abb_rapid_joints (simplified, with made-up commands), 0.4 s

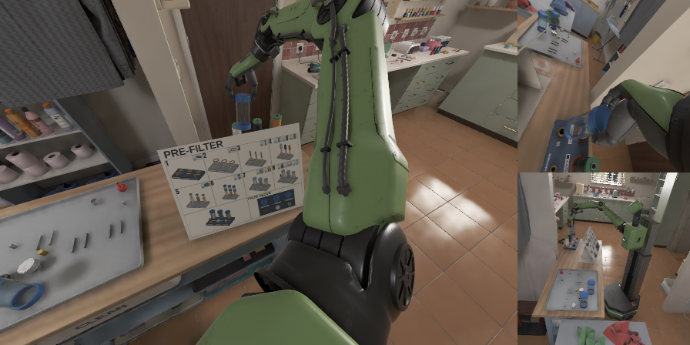R joints -38 131 56 63 102, 554 -488 283, 2 -1 -100, 78 63 1, 51, tips 15 13 124, 24 79 125, 6 79 125, -11 43 56. Torso joints 636. Base. Head -49 48. Camera 101 -60 569, 44 -50 -75, -75 -66 0
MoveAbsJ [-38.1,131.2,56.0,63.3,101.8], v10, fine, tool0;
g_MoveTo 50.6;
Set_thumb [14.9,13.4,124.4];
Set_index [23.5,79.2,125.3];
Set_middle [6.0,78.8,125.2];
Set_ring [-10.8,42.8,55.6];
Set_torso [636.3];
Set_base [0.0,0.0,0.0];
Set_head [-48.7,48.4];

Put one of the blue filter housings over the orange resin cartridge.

MoveAbsJ [-38.1,131.5,56.2,63.2,102.1], v150, fine, tool0;
g_MoveTo 35.5;
Set_thumb [16.2,40.8,119.2];
Set_index [22.9,65.9,123.4];
Set_middle [5.8,64.5,122.1];
Set_ring [-10.8,42.9,55.6];
Set_base [0.0,0.0,-3.7];
